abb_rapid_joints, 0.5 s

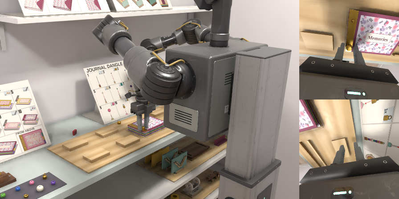R joints 104 19 -124 78 -63 19 -124, 611 -227 903, -1 0 -100, 100 4 -1, 29. L joints 110 -11 -127 105 -46 10 -161, 425 -16 873, 0 0 -100, -5 -100 0, 28. Torso joints 718. Base. Camera -556 945 1466, 66 -68 -32, -71 -70 1
T_ROB_R: MoveAbsJ [103.7,19.0,-124.4,77.5,-63.4,19.2,-123.6], vmax, fine, tool0;
T_ROB_R: g_MoveTo 29.0;
T_ROB_L: MoveAbsJ [110.1,-10.6,-127.4,104.5,-45.9,9.6,-160.7], vmax, fine, tool0;
T_ROB_L: g_MoveTo 27.8;
Set_torso [717.8];
Set_base [0.0,0.0,0.0];

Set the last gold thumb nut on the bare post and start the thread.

T_ROB_R: MoveAbsJ [103.6,17.4,-123.7,77.4,-63.8,19.1,-122.1], vmax, fine, tool0;
T_ROB_L: MoveAbsJ [115.3,-8.0,-124.1,107.8,-47.3,13.2,-159.2], vmax, fine, tool0;
T_ROB_L: g_MoveTo 49.8;
